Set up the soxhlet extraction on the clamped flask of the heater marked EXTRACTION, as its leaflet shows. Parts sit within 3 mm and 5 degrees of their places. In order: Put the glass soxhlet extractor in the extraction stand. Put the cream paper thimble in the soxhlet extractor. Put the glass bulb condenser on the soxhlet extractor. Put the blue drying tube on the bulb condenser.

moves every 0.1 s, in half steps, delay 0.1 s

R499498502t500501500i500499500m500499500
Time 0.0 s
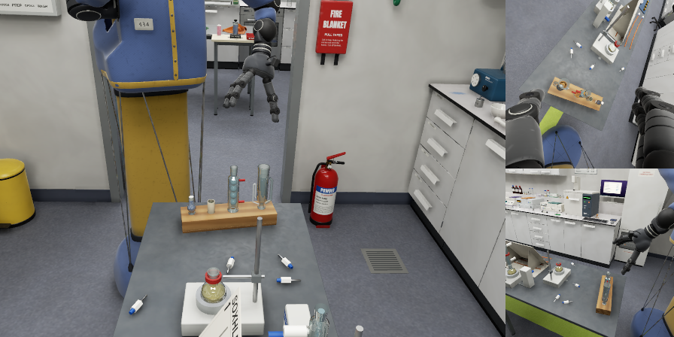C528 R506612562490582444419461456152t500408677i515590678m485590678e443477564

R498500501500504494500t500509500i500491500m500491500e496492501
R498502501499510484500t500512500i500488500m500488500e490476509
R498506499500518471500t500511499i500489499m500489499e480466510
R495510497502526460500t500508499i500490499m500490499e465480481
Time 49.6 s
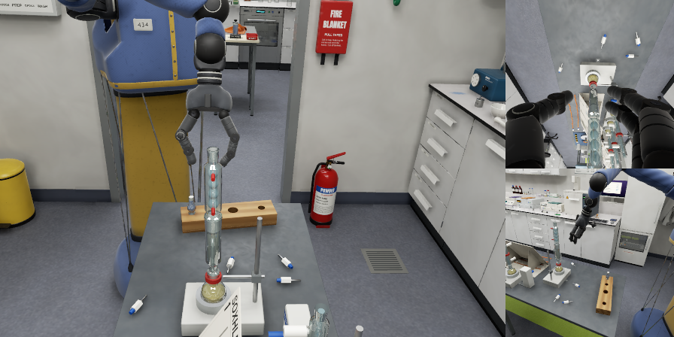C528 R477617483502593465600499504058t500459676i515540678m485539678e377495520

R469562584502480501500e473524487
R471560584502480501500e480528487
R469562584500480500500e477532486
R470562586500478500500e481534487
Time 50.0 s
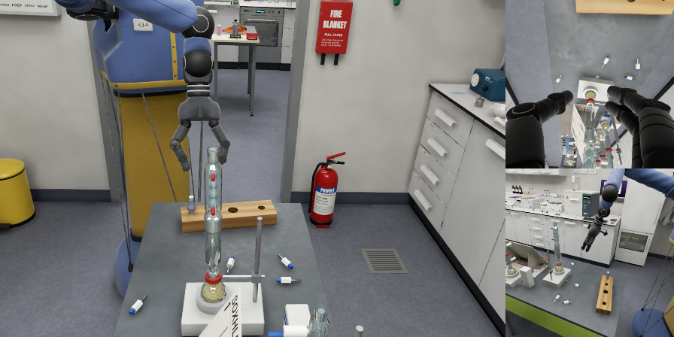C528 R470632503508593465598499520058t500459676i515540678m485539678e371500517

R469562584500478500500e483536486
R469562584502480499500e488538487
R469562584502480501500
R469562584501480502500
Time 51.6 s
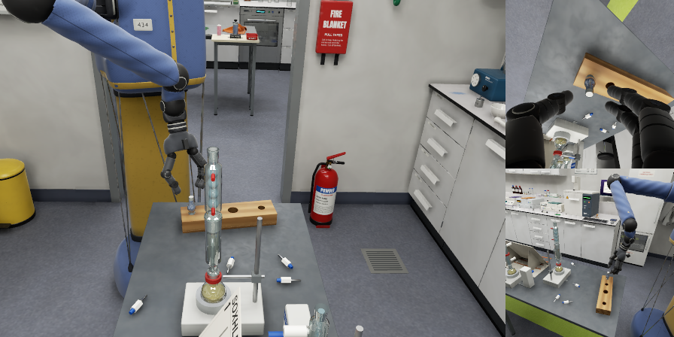C528 R455673544520593470583500555058t500459676i515540678m485539678e373529511

R501500502
hold
hold
hold
R504512499t500505500i500495500m500495500
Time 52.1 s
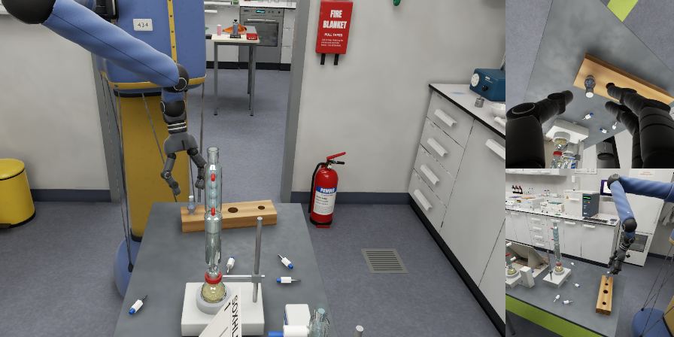C528 R455673544520593470583500555058t500459676i515540678m485539678e373529511

R505530494
R508550491t500505500i500495500m500495500
R509556489i500498500m500498500e483570493
R508550491500500500500t500510498i500492499m500493499e470580492
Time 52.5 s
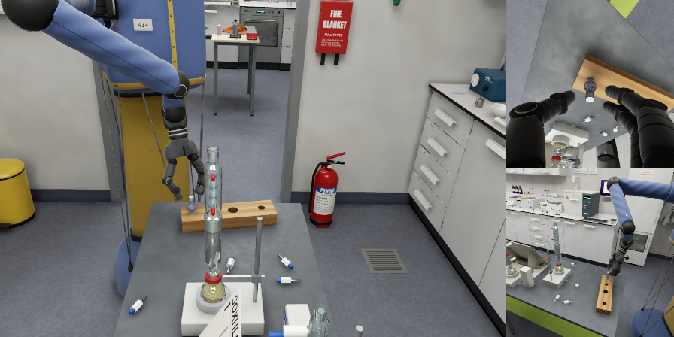C528 R456680543520593470584500555049t500464677i515535678m485535678e373535510

R505536494t500503500i500498500m500498500e470564492
R503522497t500509498i500493499m500493499e482536497
R504512499t500496501i500502501m500502501e493514498
R502506501e493508498
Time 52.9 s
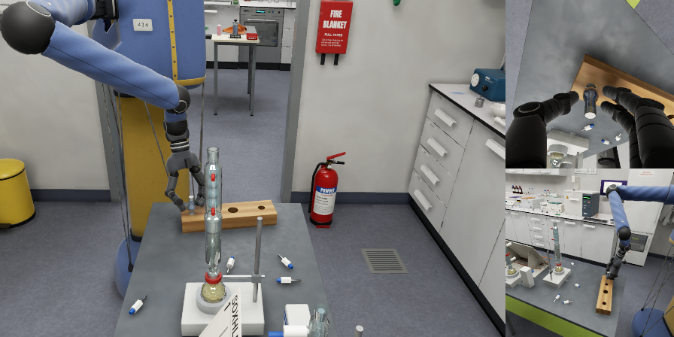C528 R457689540520593470584500555035t500472675i515529677m485529677e370547509

R502502501
hold
hold
hold
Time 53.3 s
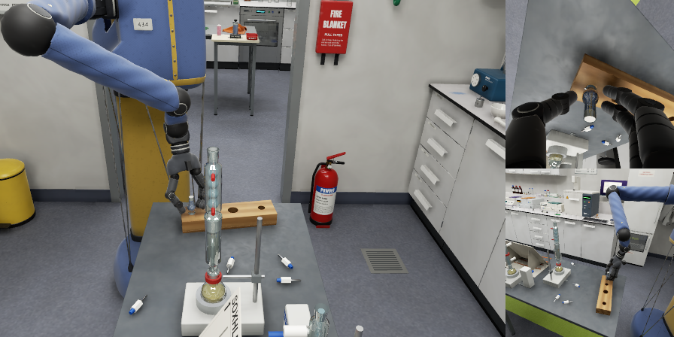C528 R457690540520593470584500555043t500466677i515532678m485532678e370548509

Rt500504500i500495500m500495500
Rt500505500i500494500m500494500
Rt500505500i500494500m500494500
Rt500505500i500494500m500494500
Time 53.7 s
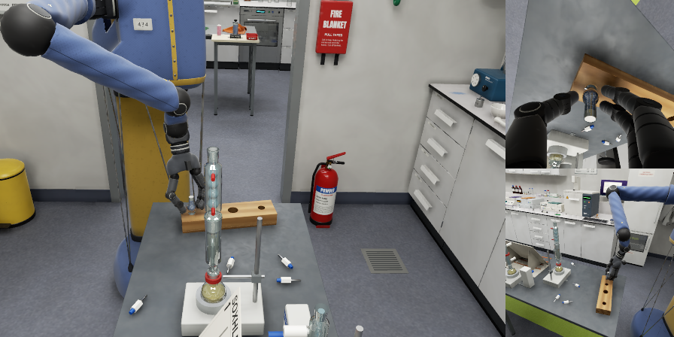C528 R457690540520593470584500555035t500470676i515528678m485528678e370548509

Rt500505500i500494500m500494500
Rt500505500i500494500m500494500
Rt500505500i500494500m500494500
Rt500501500i500499500m500494500
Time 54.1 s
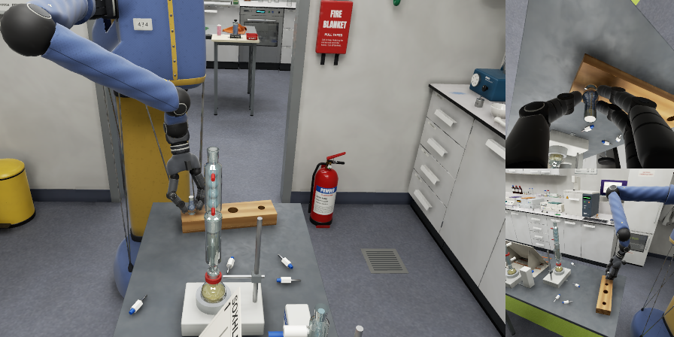C528 R457690540520593470584500555023t500476677i515522679m485521678e370548509

Rt500499500m500494500
Rm500498500
Rt500512496i500490497m500493497
Rt500521492i500483494m500487494
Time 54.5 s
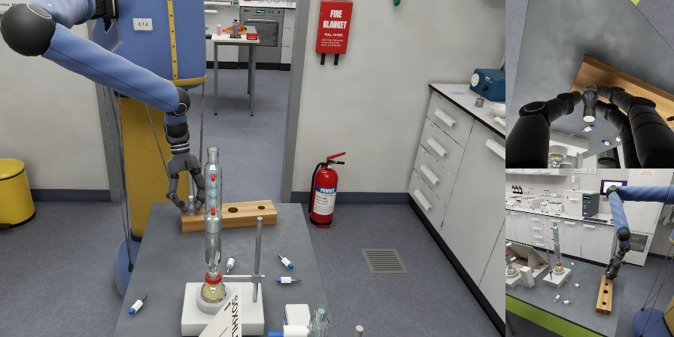C528 R457690540520593470584500555020t500476677i515520678m485516678e370548509

R501494502t500519493i500485495m500488495
R501478502t500520492i500483494m500487495
R501458502
R502440501
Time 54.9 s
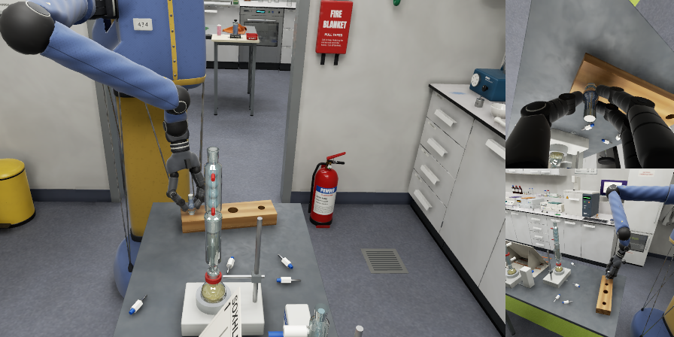C528 R457687540520593470583500555017t500478676i515520678m485516678e370547509

R504430493e487448500
R510422472t500521491i500482493m500486494e482434501
R517416451t500524490i500480492m500484493e471434502
R518414436t500526488i500478491m500482492e461436503
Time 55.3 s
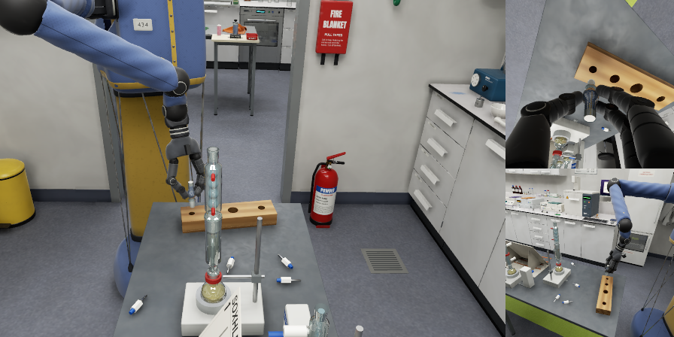C528 R459670534520593470583500555017t500478676i515520678m485515678e366532510

R519416430e457440504
R522414429e464444507
R521414431e467446508
R521414431e469446509
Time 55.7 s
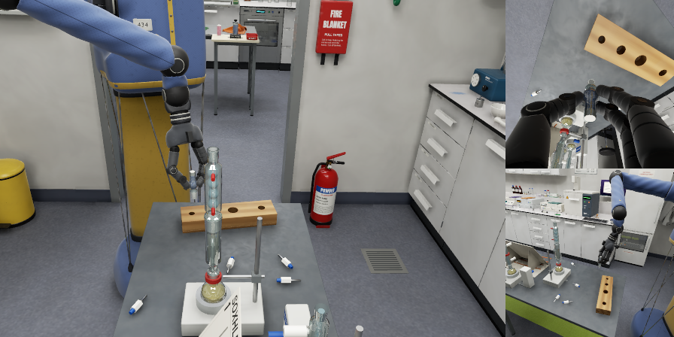C528 R462655521520593470583500555017t500478676i515520678m485515678e360522511

R521414431
R521414431
R523414430
R520416429e486460510
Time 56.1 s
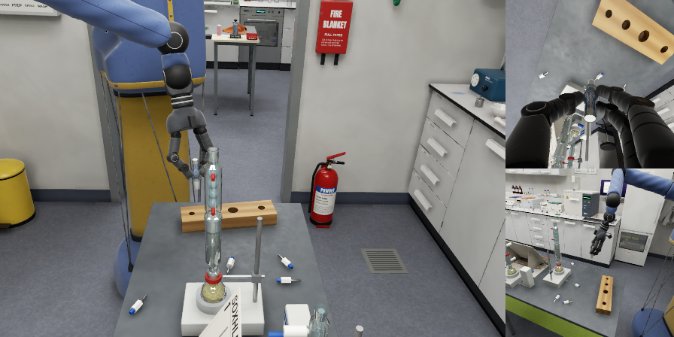C528 R467635504520593470583500555017t500478676i515520678m485515678e354509513

R523414430e489458512
R521412431e495462512
R521414431e497466511
R521414431e503468511
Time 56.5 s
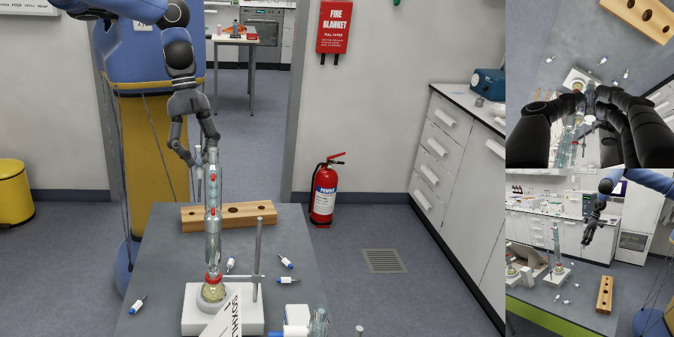C528 R471617488520593470583500555017t500478676i515520678m485515678e353500516

R521414431e510468512
R521412431
R523414430
R521416431
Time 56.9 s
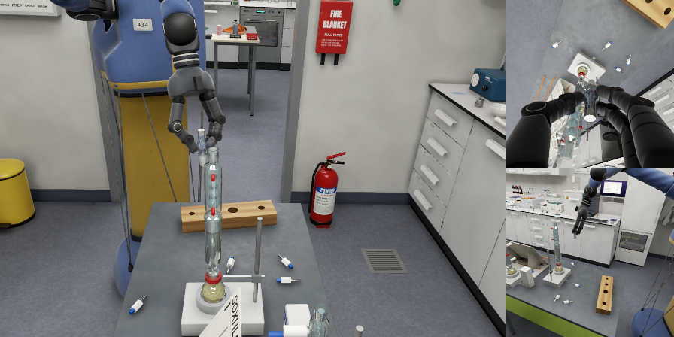C528 R475599473520593470583500555017t500478676i515520678m485515678e355493519

R521414431e527472513
R521414431e536470514
R522412433e539474513
R522414433e543480512
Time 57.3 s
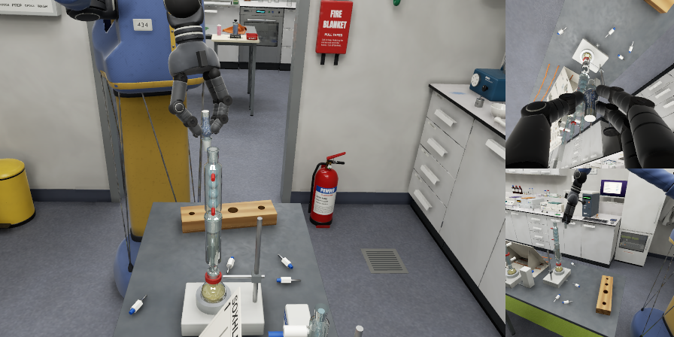C528 R479582458520593470583500555017t500478676i515520678m485515678e362486522

R522420433e552482514
R518444440
R515470454t500527488i500476490m500481492
R510496476
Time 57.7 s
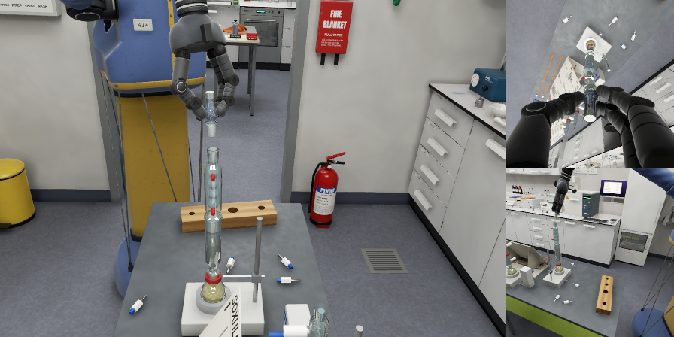C528 R482570446520594471583500555017t500478676i515520678m485515678e369483524

R504510493
R501510502
R499504504
R501500504
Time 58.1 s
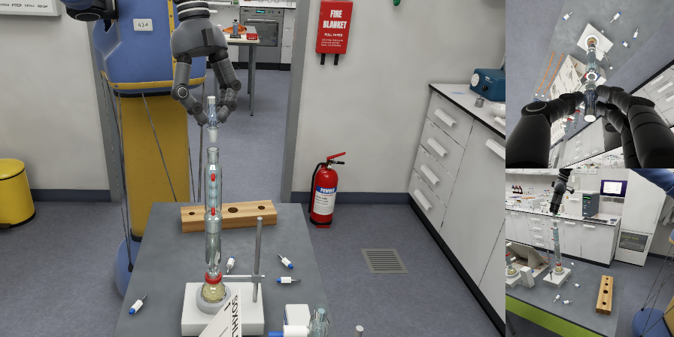C528 R483572443520593470583500555016t500479676i515520678m485515678e371484524

hold
hold
R501498504
hold
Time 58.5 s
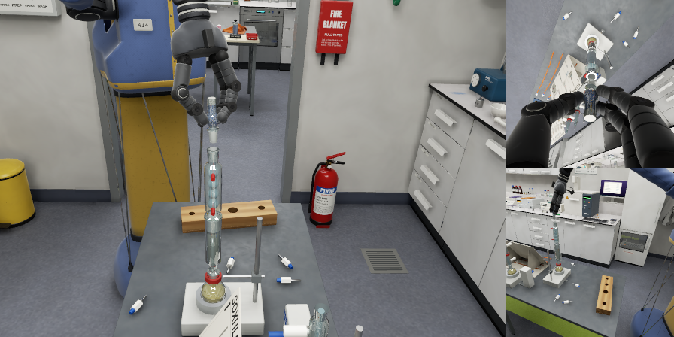C528 R483573443520593470583500555016t500479676i515520678m485515678e371484524

hold
hold
R504502505502500501500
R504508505504500505500
R503510503504500507500
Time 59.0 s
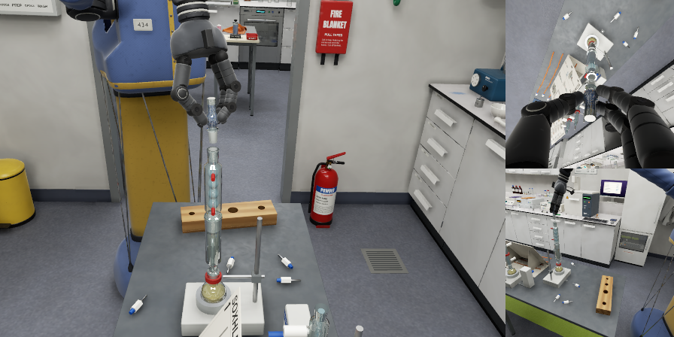C528 R483573443519594470583500555016t500479676i515520678m485515678e372485524

R503506503
R503502503
R499500504501500502500
hold
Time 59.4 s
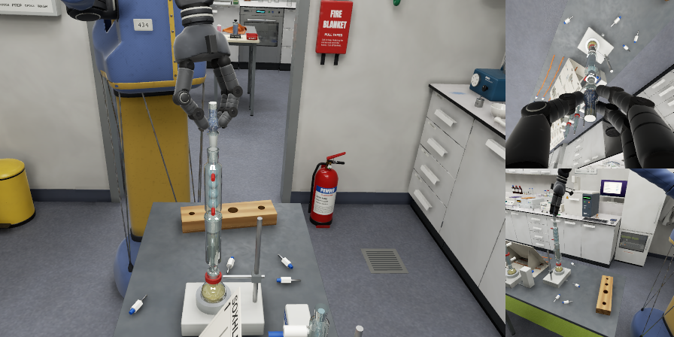C528 R483575443517595472583502555016t500479676i515520678m485515678e375485524

R501498504
R503498503
hold
R501498504
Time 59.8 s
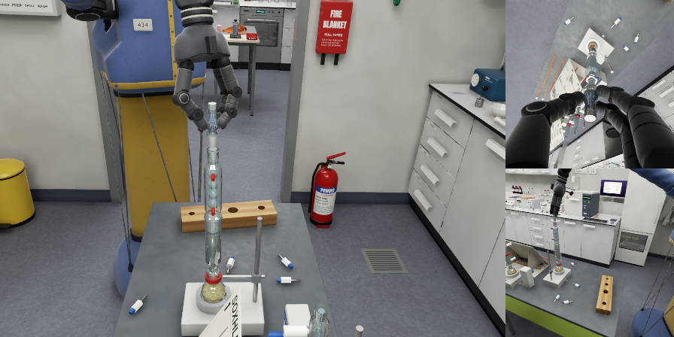C528 R483575443516595473583502555016t500479676i515520678m485515678e376486524

R501498504
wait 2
R501500504
R501504504
R503506503
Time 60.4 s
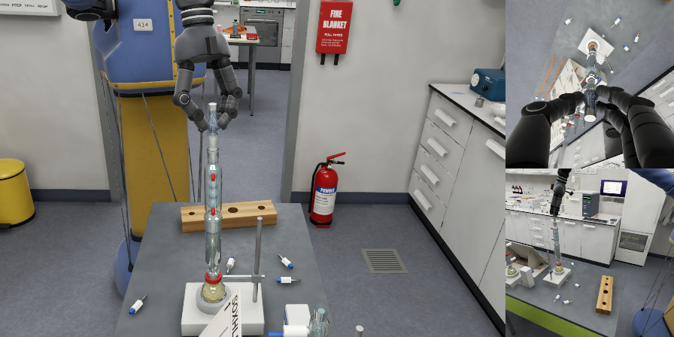C528 R483576443516595473583502555016t500479676i515520678m485515678e376486524

R503508503
R501508504
R499508504
R501508504
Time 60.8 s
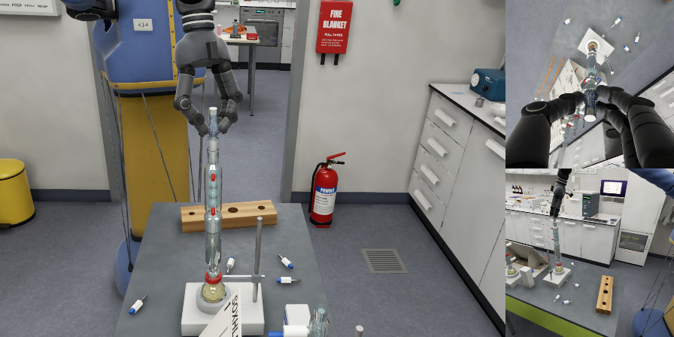C528 R483578443516595473583502555016t500479676i515520678m485515678e376487523

R501508504
R501508504
R501508504
R501508504
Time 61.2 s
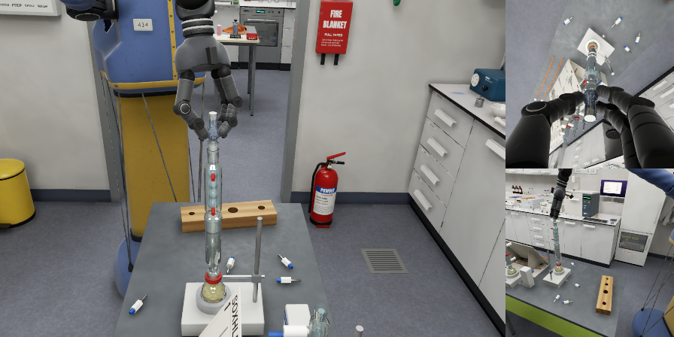C528 R483580443516595473583502555016t500479676i515520678m485515678e376488523

R501508502
R501508502
R501510504i500475489
R501510504
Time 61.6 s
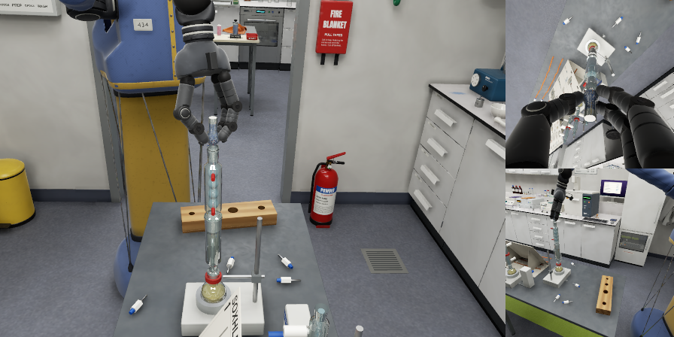C528 R483583443516595473583502555016t500479676i515520678m485515678e376490522

R501496504
hold
hold
hold
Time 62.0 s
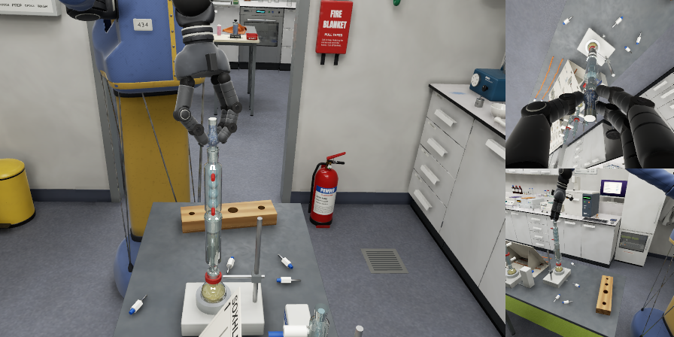C528 R483583443516595473583502555016t500479676i515519678m485515678e376490522

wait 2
Rt500525489i500477490m500483493
Rt500513495i500488496m500491497
Rt500499500i500500501m500500501
Rt500498500i500502500m500502500
R501498504t500498500i500503500m500503500
Rt500497499i500504499m500504499
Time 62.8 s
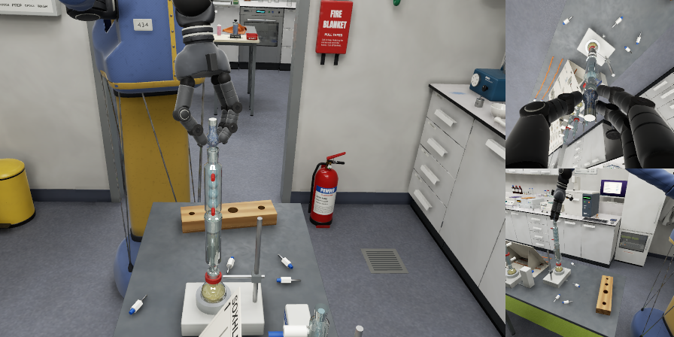C528 R483583443516595473583502555021t500476676i515521679m485517678e376490522

Rt500492500i500509500m500512500
Rt500486501i500514500m500518500
Rt500491501i500511500m500514501
Rt500495500i500506499m500508500
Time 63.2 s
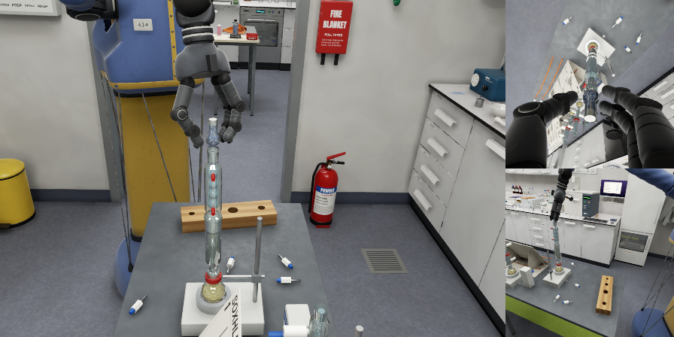C528 R483584443516595473583502555044t500465677i515532679m485531678e376490522

Rm500502500
R497490511
R488476522
R479464534501500502500
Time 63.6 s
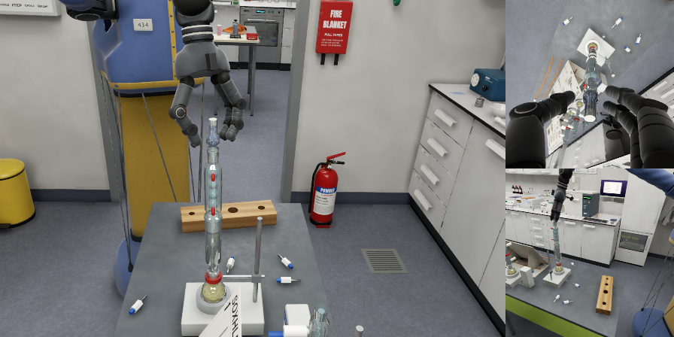C528 R483583444516595473583502555050t500463676i515536678m485535678e375490522

R475456543
R471452550
R467454556
R459458565e447472510
